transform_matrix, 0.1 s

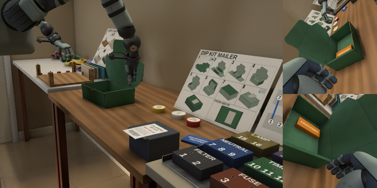R 487 -231 935, 1 0 -100, 50 86 1, 61, tips 13 3 104, 18 76 105, 3 76 105, -10 77 102. L 355 260 981, 8 -11 -99, -57 81 -13, 20, tips 13 -23 104, 17 -55 105, 3 -56 106, -11 -56 102. Base. Camera -129 -1326 1198, 51 82 -25, 85 -52 0
right matrix: -0.864 0.503 0.010 0.487 0.503 0.865 0.001 -0.231 -0.008 0.006 -1.000 0.935; gripper: 0.061; thumb: 0.013 0.003 0.104; index: 0.018 0.076 0.105; middle: 0.003 0.076 0.105; ring: -0.010 0.077 0.102
left matrix: -0.815 -0.574 0.080 0.355 -0.580 0.808 -0.108 0.260 -0.002 -0.134 -0.991 0.981; gripper: 0.020; thumb: 0.013 -0.023 0.104; index: 0.017 -0.055 0.105; middle: 0.003 -0.056 0.106; ring: -0.011 -0.056 0.102
base: 0.000 0.000 0.000

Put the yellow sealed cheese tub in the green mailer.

right matrix: -0.865 0.502 0.010 0.488 0.502 0.865 0.001 -0.231 -0.008 0.006 -1.000 0.935
left matrix: -0.815 -0.574 0.079 0.355 -0.580 0.808 -0.108 0.260 -0.002 -0.134 -0.991 0.981; thumb: 0.013 -0.023 0.105
base: 0.012 -0.026 0.019
